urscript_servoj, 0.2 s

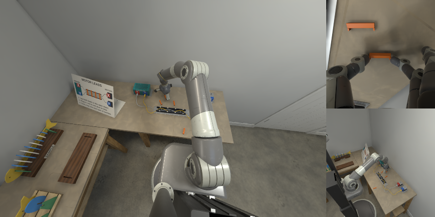R joints -12 64 19 75 -47 51 5, 685 236 831, 8 -8 -99, 89 45 4, 48, tips 0 -38 175, 30 100 174, 0 34 177, -30 105 172. Torso joints 839. Base. Camera 8 167 1693, 52 8 -85, 15 -99 0
servoj([-0.2063, 1.1165, 0.3240, 1.3126, -0.8241, 0.8984, 0.0817])
rq_move(174)
set_thumb([0.000, -0.038, 0.175])
set_index([0.030, 0.100, 0.174])
set_middle([0.000, 0.034, 0.177])
set_ring([-0.030, 0.105, 0.172])
set_torso([0.839])
set_base([0.000, 0.000, 0.0000])

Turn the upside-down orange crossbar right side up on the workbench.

servoj([-0.0227, 1.1610, 0.4791, 1.2865, -0.7402, 0.9058, -0.0377])
rq_move(199)
set_thumb([0.000, -0.034, 0.175])
set_middle([0.000, 0.027, 0.176])
set_ring([-0.030, 0.111, 0.168])
